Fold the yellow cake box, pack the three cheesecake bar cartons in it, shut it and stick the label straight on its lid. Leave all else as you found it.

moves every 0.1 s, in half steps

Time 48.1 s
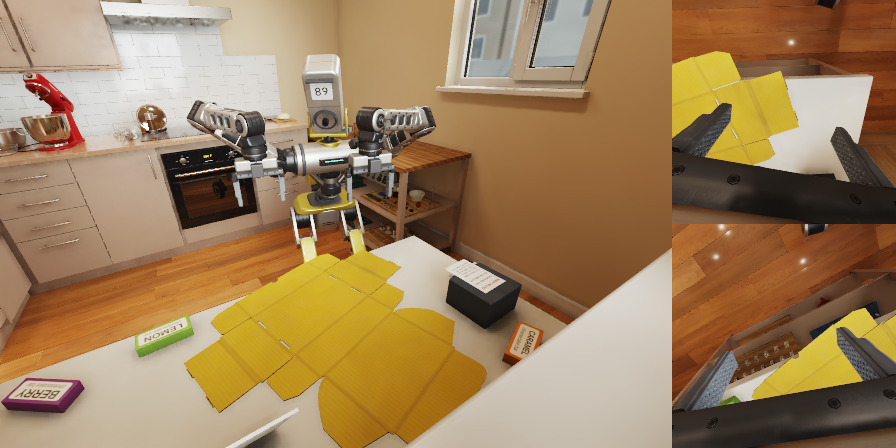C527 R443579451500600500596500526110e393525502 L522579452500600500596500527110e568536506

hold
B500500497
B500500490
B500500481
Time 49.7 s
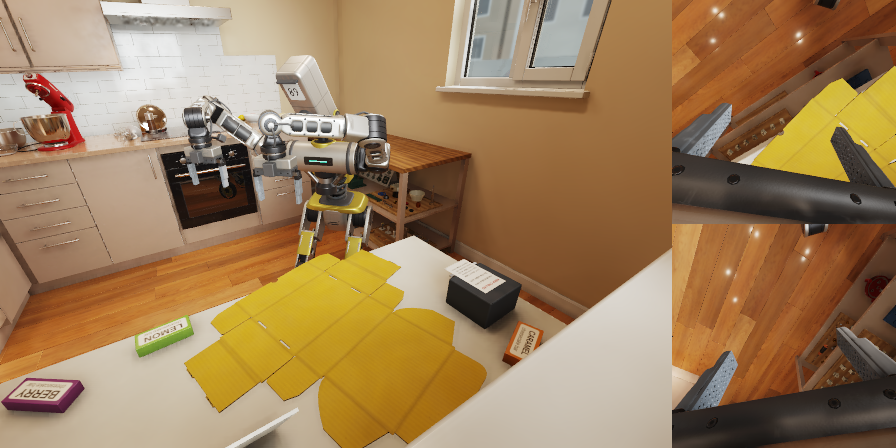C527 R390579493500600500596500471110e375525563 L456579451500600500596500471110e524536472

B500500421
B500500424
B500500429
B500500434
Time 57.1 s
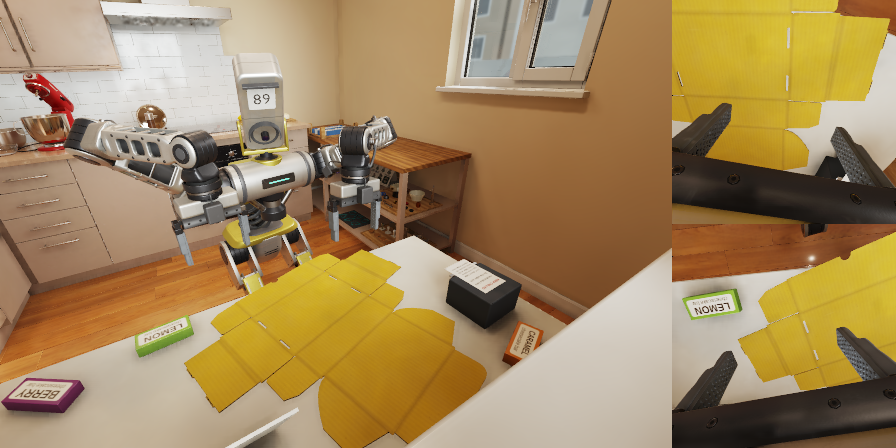C527 R435580383500600500579500561110e369525411 L509585407499599489583507556110e532539481

L510536456476514500500e522534498
L509538450473514499500e524542498
L508538444469516497500e522542498
L508534440463518498500e525542504
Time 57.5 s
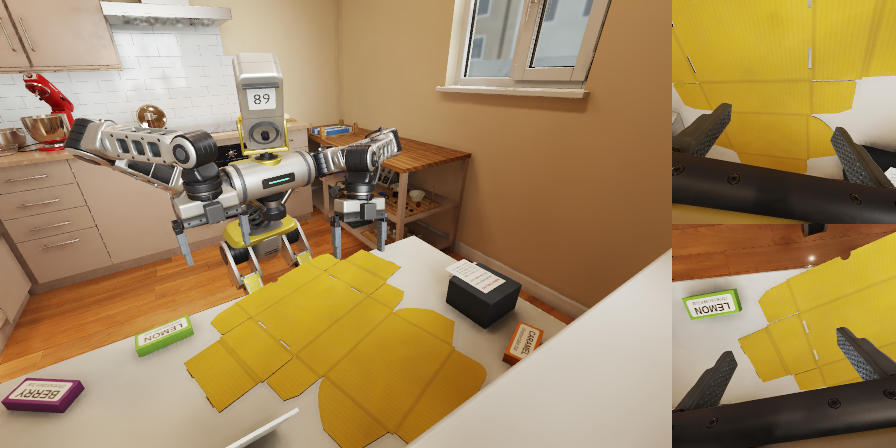C527 R435580383500600500579500561110e369525411 L511593396498595468589516543110e536547481

L507528434459520497500e525548506
L504522430455520496500e523552504
L500514429450522495500e521552502
L496502430446522493500e521556506
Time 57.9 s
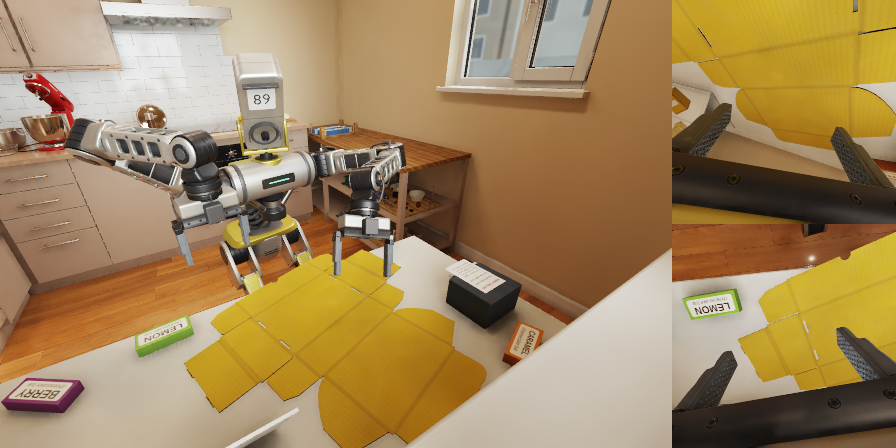C527 R435579383500600500579500561110e369525411 L512597381493579439595525521110e541557481

L490490433442522494500e520560509
L483480440438524493500e518562511
L479468451435528489500e517562513
Re498500500 L473458464433530488500e513562514
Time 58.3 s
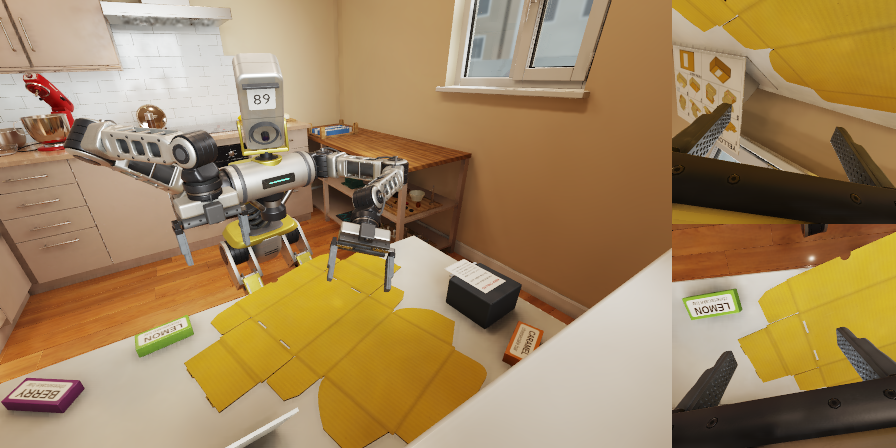C527 R435579383500600500579500561110e369525411 L508592369483545413597521492110e545570483

L468450479432532484500e511562516
L461442497431534478500e509558519
L454436514427536468500e507548517
L447438532428536458500
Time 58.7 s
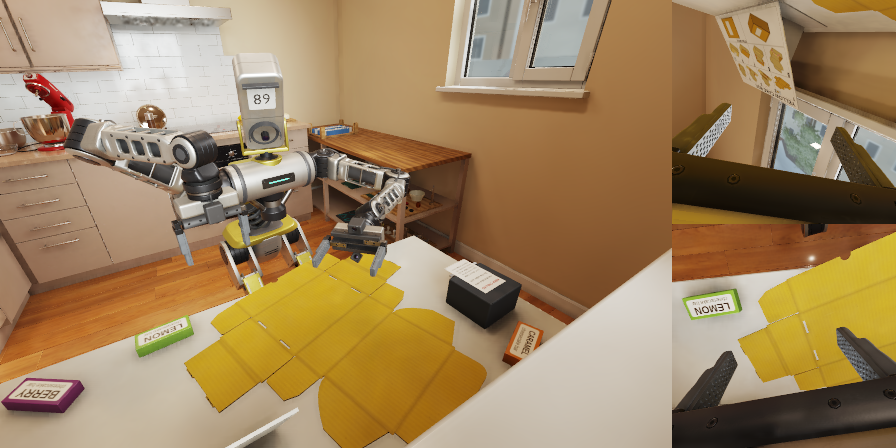C527 R435580383500600500579500561110e369525411 L499580370463503407592490463110e547581487

L439442545428538448500
L434452554428538438500e504512509
L432468561431538429500e503500504
L430486563433538420500e502488500
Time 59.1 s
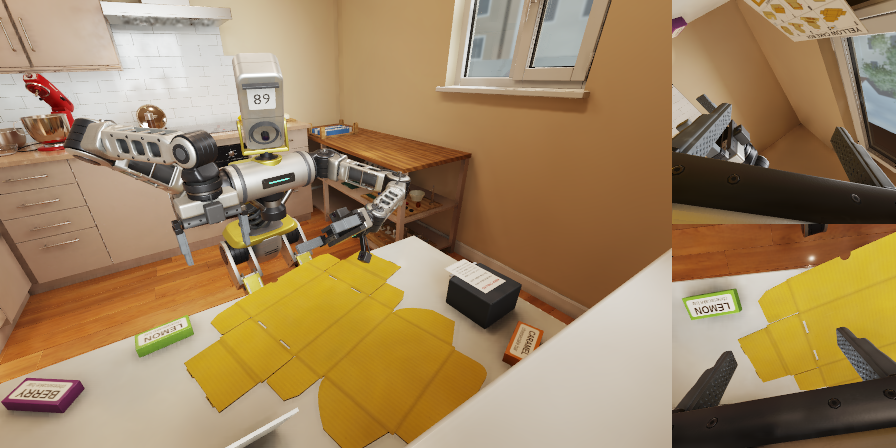C527 R435580383500600500579500561110e369525411 L485571382435484426561430462110e548584489

L438506564434538412500e504472499
L450528562437540408500e501464494
L467546557443540407500e502460498
L484560549447540406500
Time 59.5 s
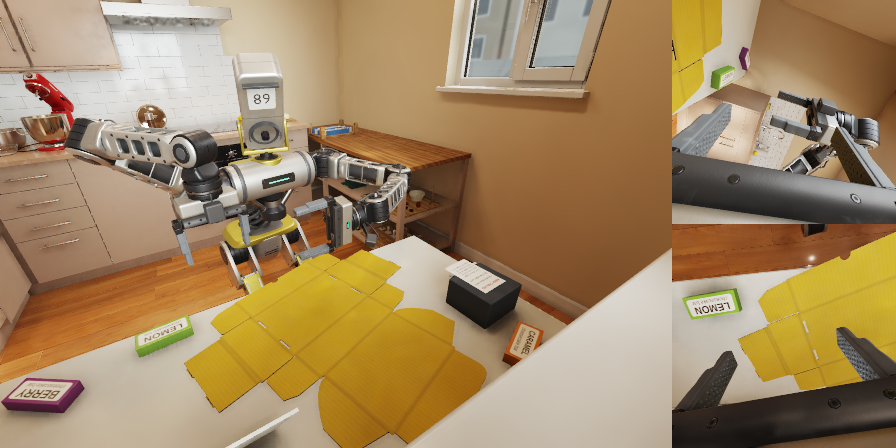C527 R435579383500600500579500561110e369525411 L475578395413509452492400495110e548578489

L506572544453540407500
L531574539462540409500e497452496
L553574533468540412500e498462502
L570570528475538415500e496460499
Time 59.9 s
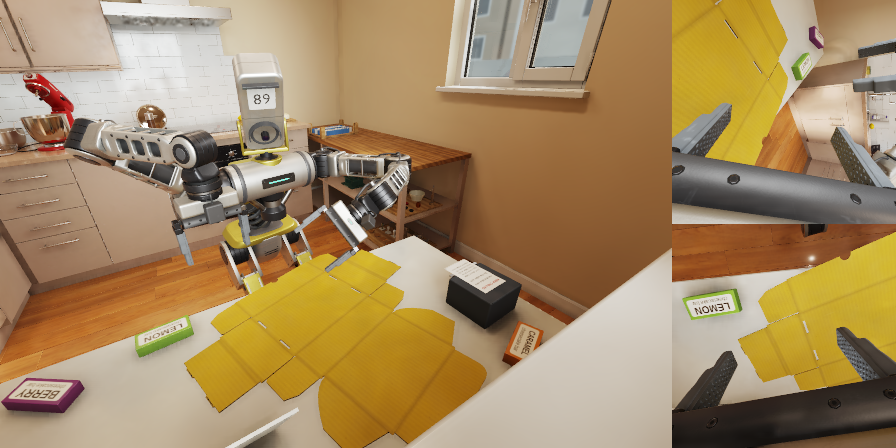C527 R435579383500600500579500561110e369525411 L481592402420549467442424528110e548568488

L585560523481536418500e496460503
L595548522488532423500e494460501
L601534519493528428500e494462503
L605522518498524431500e494466503
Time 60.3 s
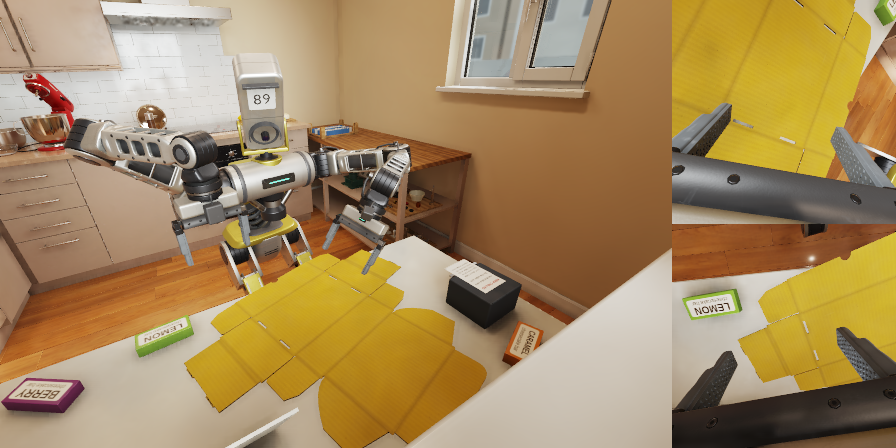C527 R435580383500600500579500561110e369525411 L501603406452584476420469551110e547560489

L602508516501520437500e494470503
L597498517504518444500e495474505
L588492517505514450500e494474503
L580486514506510456500e494478503
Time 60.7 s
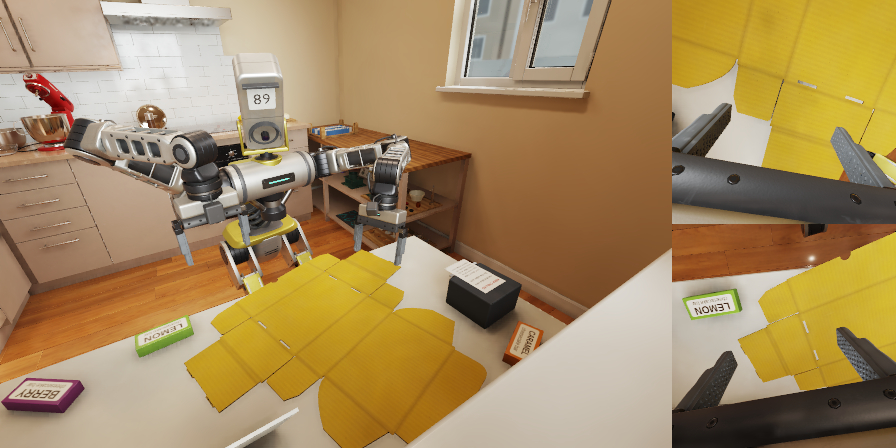C527 R435579383500600500579500561110e369525411 L525603411492598482423505563110e547554490

L569482512506508462500e494480501
L557484512507506468500e494482501
L547484512506504477500e496486501
L534486508505502483500e498494500
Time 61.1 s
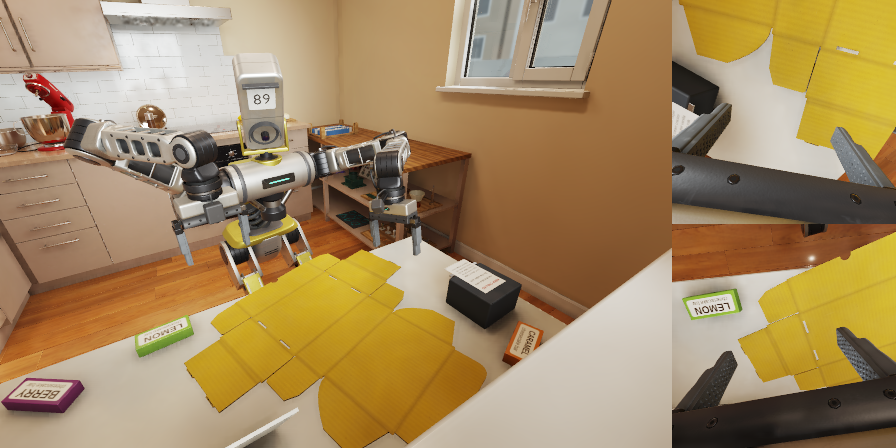C527 R435579383500600500579500561110e369525411 L535599413511598486428518567110e546551491

L521490504502500487500
L509496503
hold
hold
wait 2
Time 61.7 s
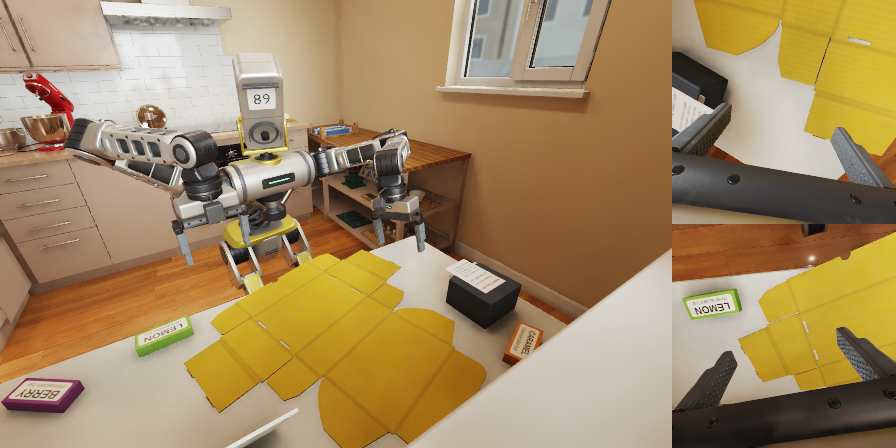C527 R435580383500600500579500561110e369525411 L538598414516598487429521567110e546550491

R497498496500502500500
R490496492498506498500
R483494487497510496500
R478492481497514494500 L500500500
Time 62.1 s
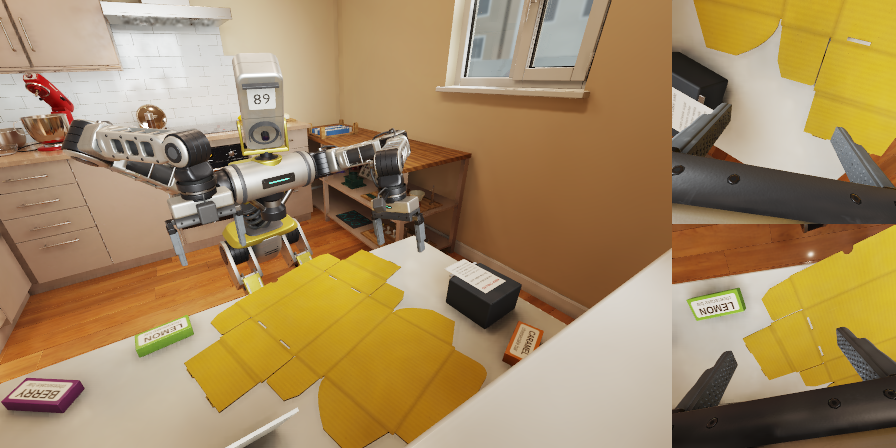C527 R433579381502600499582499557110e367526412 L538598414516598487429521567110e546550491

R471488477495520495500e476504512
R463488472495524493500e471504517
R458486469494526491500e464510516
R451488466496530491500e460518515
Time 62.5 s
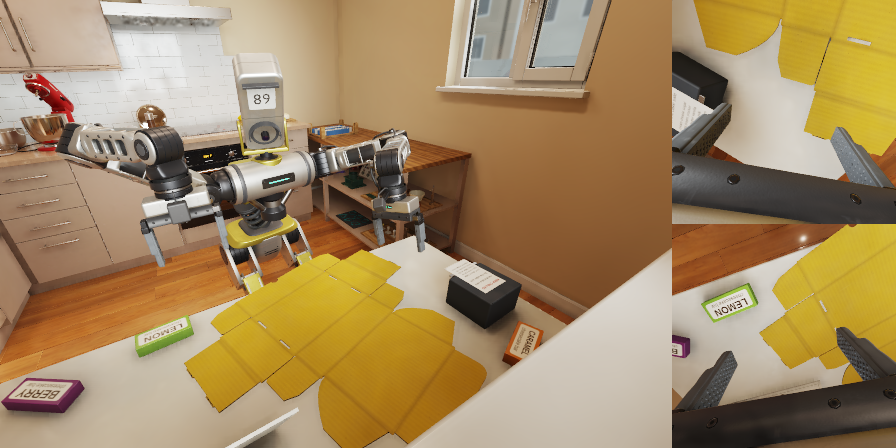C527 R425576375507600494591496541110e360528415 L538598414516598487429521567110e546550491

R445490465496534489500e456522518
R441494466496536487500e453528519
R439498466498536486500e452532517
R437504466499538484500e454538514
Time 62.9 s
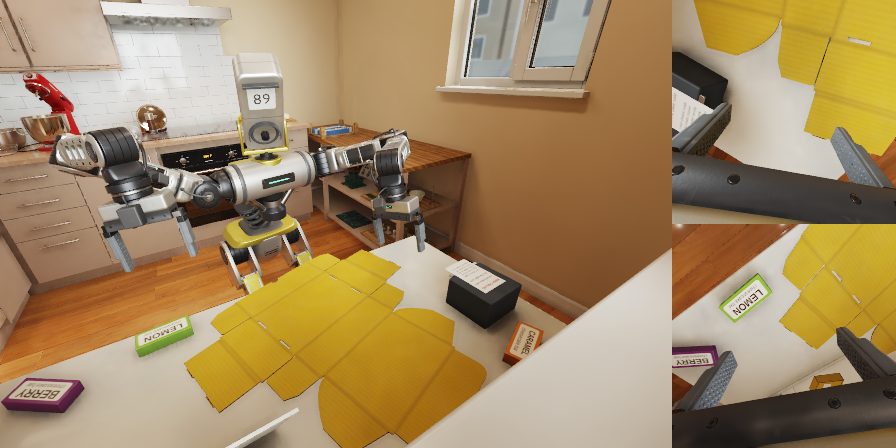C527 R412575367515598489598486516110e350534418 L538598414516598487429521567110e546550491

R439510466501538484500e456544514
R441516468503538483500e459550511
R448524471505538483500
R457530473507538481500
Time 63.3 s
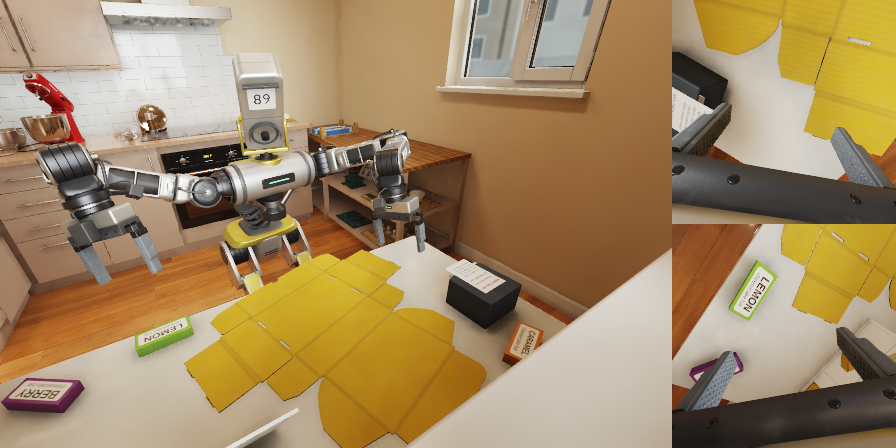C527 R400579361525596486595473487110e341544421 L538598414516598487429521567110e546550491

R467538473509536480500e475564496
R479542473511532482500e484564489
R492546475513530483500e491566483
R504546477513526483500e498562480
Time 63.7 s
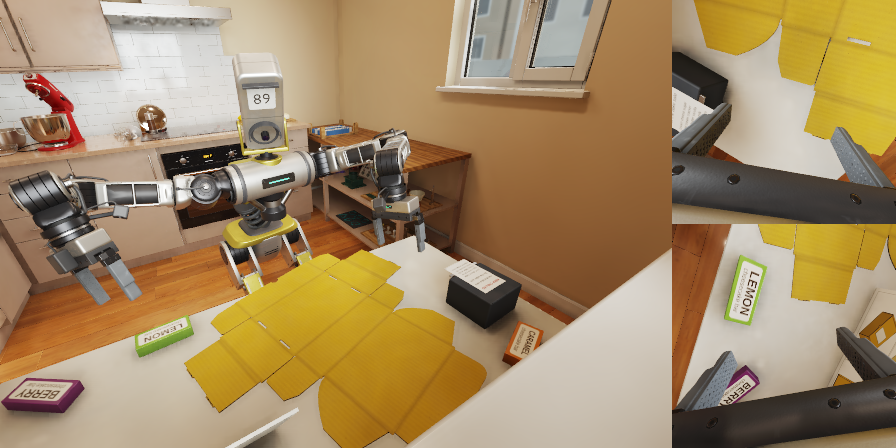C527 R396588355536593487585462462110e337558419 L538598414516598487429521567110e546550491

R520544478512522486500e507562472
R533542478512520488500e516554467
R545536478512518490500e524548465
R551532481511514492500e530544462
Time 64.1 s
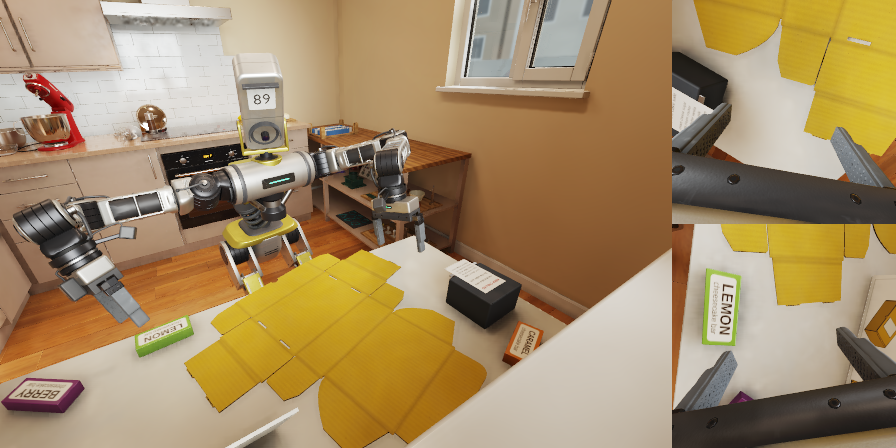C527 R404597350542590490575459447110e340570412 L538598414516598487429521567110e546550491

R560524481507512495500e536532461 Le500500500
R568516484506510497500e539522458
R574508485506508501500e547514455
R575504489505506503500e549504457
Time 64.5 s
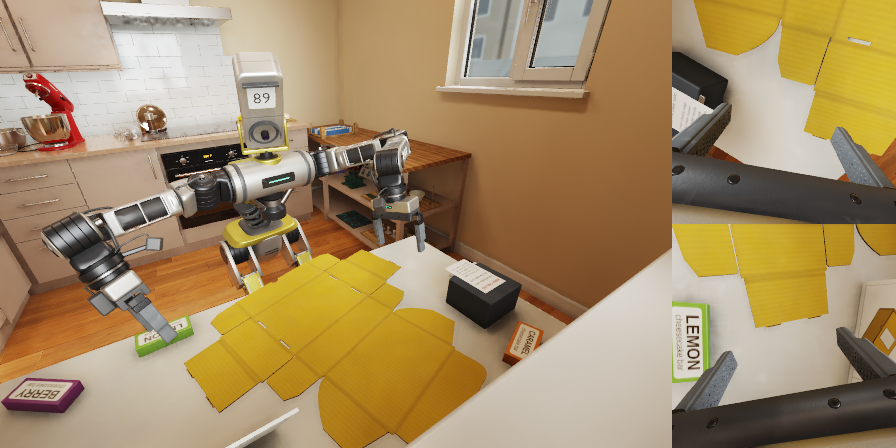C527 R418600347542590492570462440110e349576403 L538598414516598487429521567110e546550491

R574498491501506504500e548496461
R570492494499506506500e549490465
R566488496497506509500e549482469 Le500500500
R563486499497506509500e548476473 Le500500502
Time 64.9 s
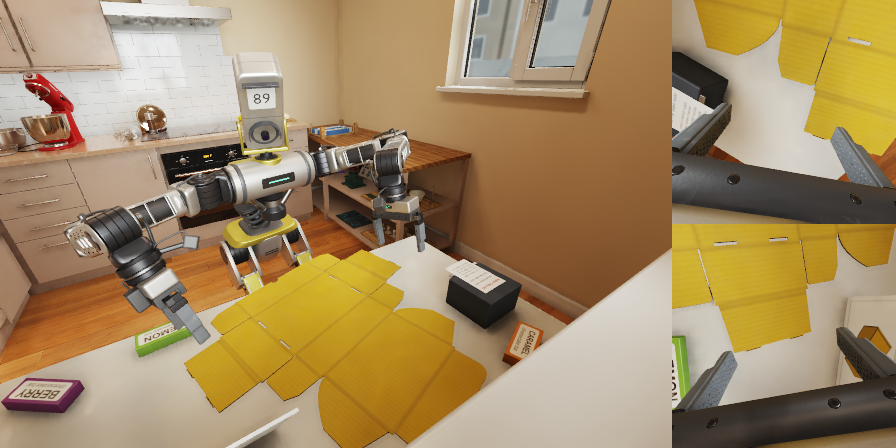C527 R432598346538592490570465438110e360574396 L538598414516598487429521567110e546550491

R557484498495506509500e545476478
R548480498494506511500e542470482
R540480499492506512500e540466485
R536478498492506510500e533472490
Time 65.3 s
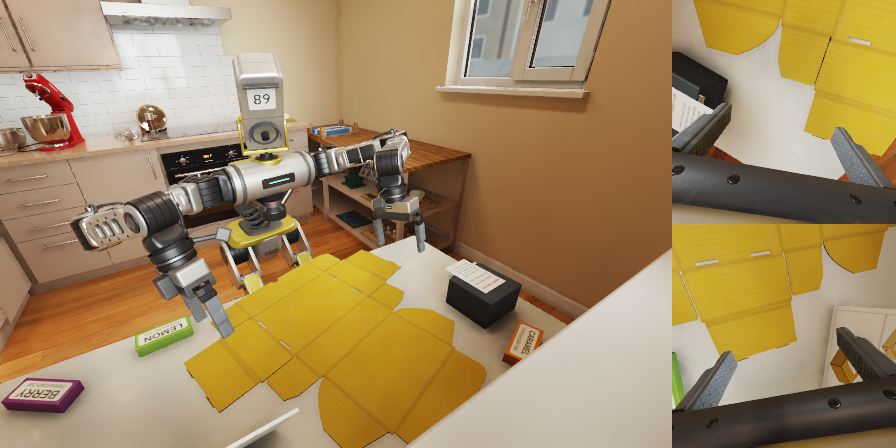C527 R443594345529594484570468436110e369567391 L538598414516598487429521567110e546550491

R530480497491506508500e527474493
R524482498493504505500e525476493
R518484497493504505500e518480497
R512486498493504505500e516484497
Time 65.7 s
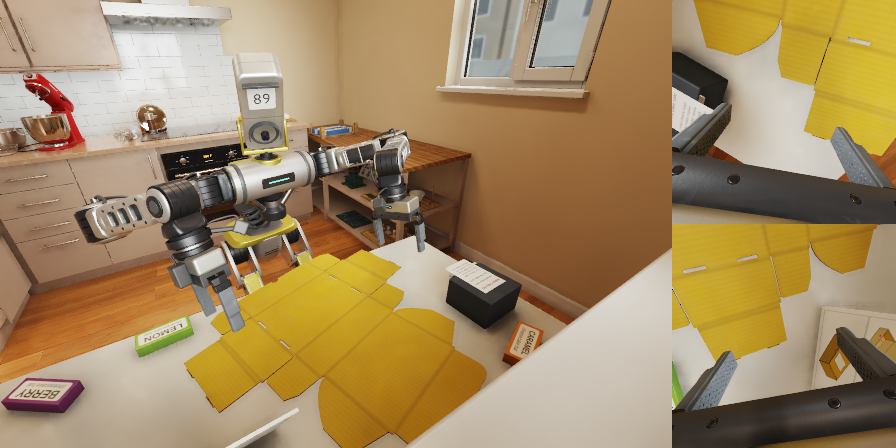C527 R448590345524595478569467435110e375562390 L538598414516598487429521567110e546550491

R508488499e512488498
R506494499498500502500e504492501
R502498500
hold
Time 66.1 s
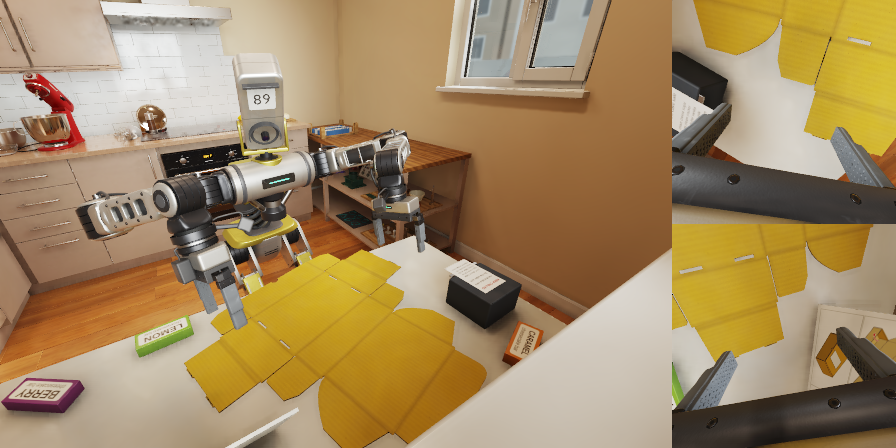C527 R449589345522595476569468435110e377560390 L538598414516598487429521567110e546550491

hold
R519528482502500502460 L500518500502502500461
R536558465505502503460 L502536500502502500460
R546574459505502505460 L502548498500500500460
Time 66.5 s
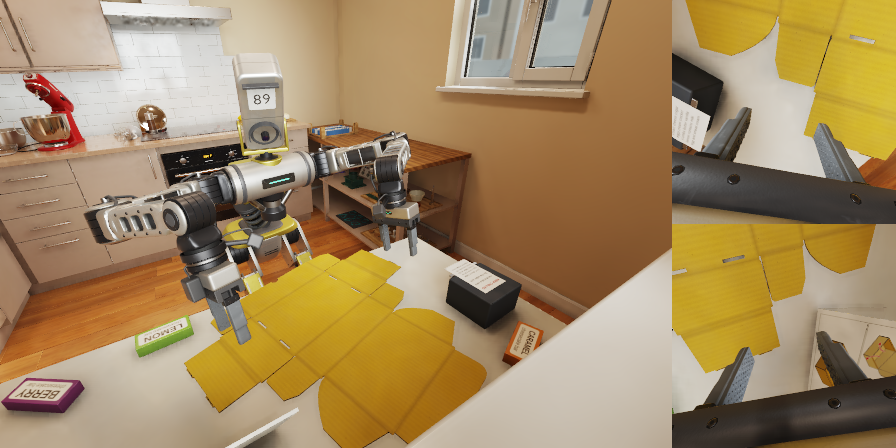C527 R454597340520596479569470434069e381562388 L539603413516598487429521568057e546552491

R544568460503500506460 L500546500500500500460
R538572465503500506460 L500548500500500500460
R532582472505500505470 L502554500500500500470
R520590484505500503500 L500570500
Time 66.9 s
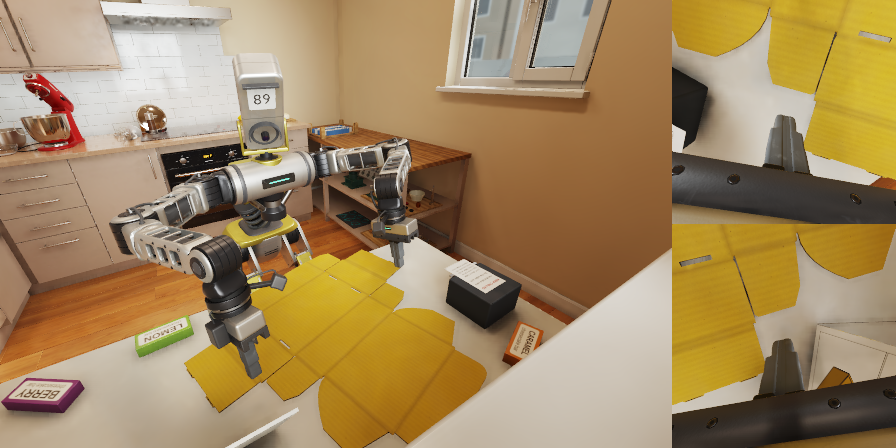C527 R462613333516597482570476433000e394567386 L539614413517598487429521568000e547557490

R509588494502500502500 L500580500
R504572499500500502500 L500570498
R502550500 L498548498
R500526500 L498524500
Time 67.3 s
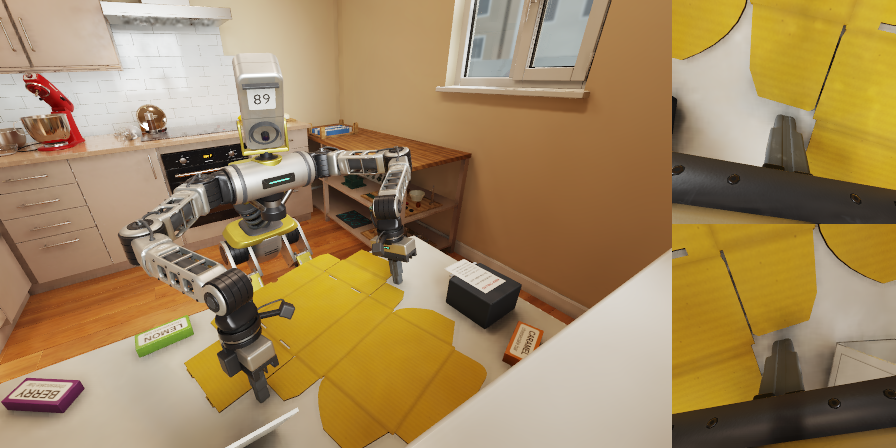C527 R462626333516597482570477433000e396573386 L538626413517598487429521567000e548563489

hold
hold
R503506504 L495508497
R508502509502500502500 L490504492
R513502514 L485504486
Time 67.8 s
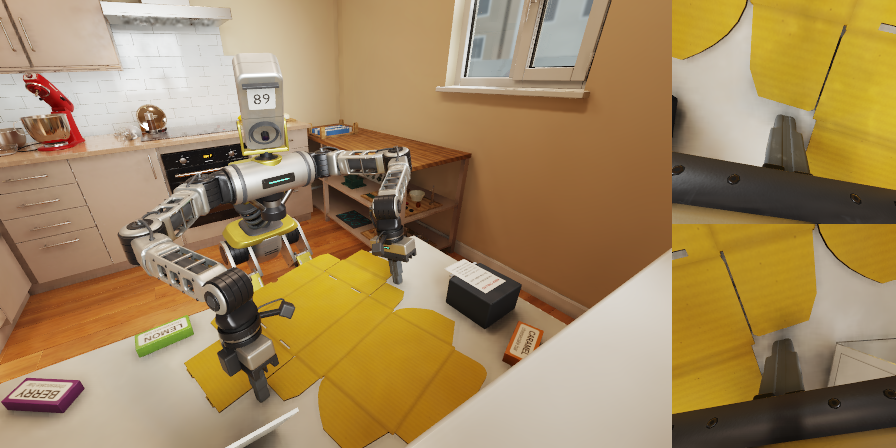C527 R463626333515597482570477433000e396573386 L538626413517598487429521567000e548563489

R515502518502500502500 L485504482
R508502525502506502500 L501504486500506500500
R504502536502514502500 L525504492500514500500
R504502554502520500500 L547504492500520500500
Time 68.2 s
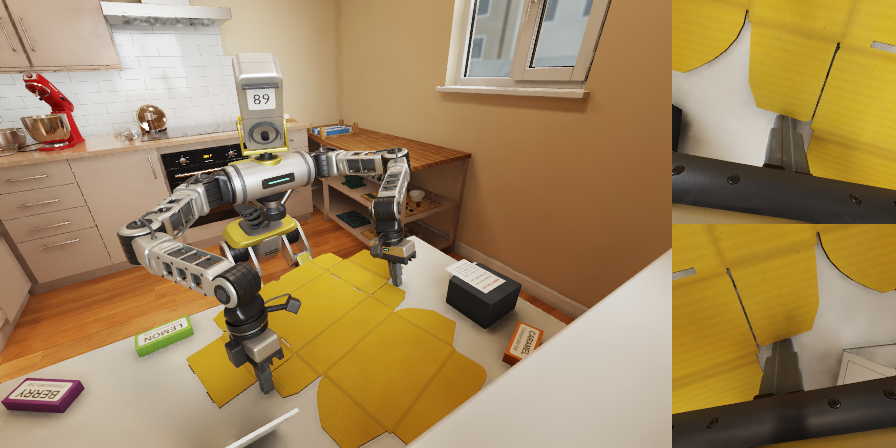C527 R464626337513598482568478430000e395573386 L538626411517598487431521570000e547564487

R506502568502522500500 L559504491500524502500
R508502566504520499500 L554504493498524500500
R507502550504516499500 L540504495498518500500
R498500525 L529500501500510500500
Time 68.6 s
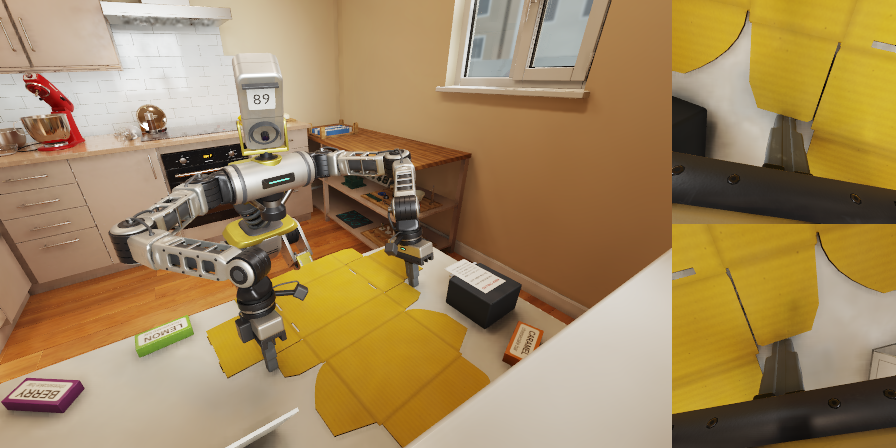C527 R464626349510598481555479420000e391572386 L549626409514598485444520580000e549566489

R489490504502502500500 L524492508
R487458494 L518458509
R488430502505500495500e486470502 L499428506498500498510
R467444540522498476500e429484513 L459446519495500497509
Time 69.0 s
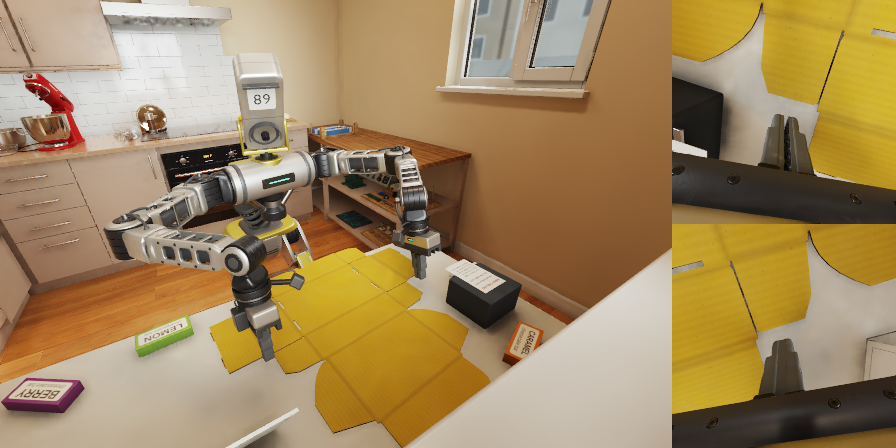C527 R462618350511598483555479419000e389569386 L552618411514598484446521581010e549562492

R441478580541494456500 L420486539493500495506e512472534
R426496598552492448500 L401504548491500494500
R427494604553492446500 L399504548489500494509
R425494605553492446500 L399508548491500495500
